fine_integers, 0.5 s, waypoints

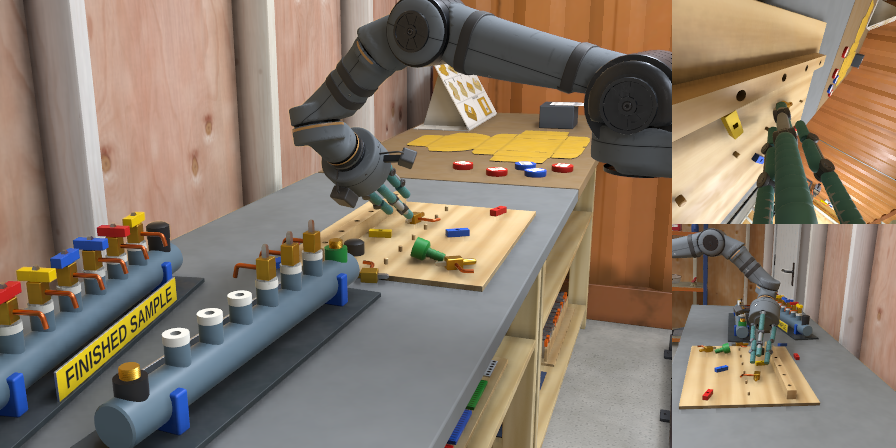R 626 -365 56, -16 -79 -59, 75 -49 45, 33. Base. Camera 179 925 397, 39 -88 -27, -92 -40 -2
62609,-36452,5578,21163,8685,-6446,3345,0,0,0

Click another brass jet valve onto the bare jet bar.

61621,-40637,3496,20827,9428,-6669,3347,2,11,2
